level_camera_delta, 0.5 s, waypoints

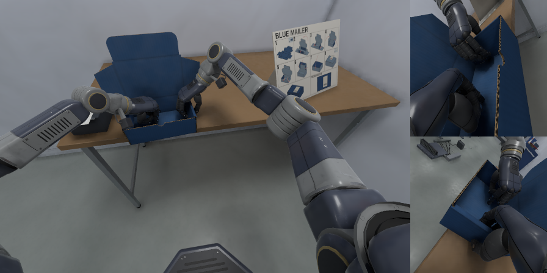R -58 413 498, -1 100 0, -96 -1 -27, 15, tips 16 35 122, 21 65 124, 5 66 124, -12 65 121, -28 66 109. L -198 425 469, 5 97 24, -73 20 -66, 0, tips 21 -44 81, 17 -51 125, 6 -44 74, -10 -40 66, -22 -38 60. Base. Head -8 48. Camera 1241, 0 74 67, 100 0 0

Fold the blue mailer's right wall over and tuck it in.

R502504501500500499485t503521492i499484495m500492498r500495499l500497500 L498514497497500502500t500500500i501502499m500500500r500500500l500500500 E501500
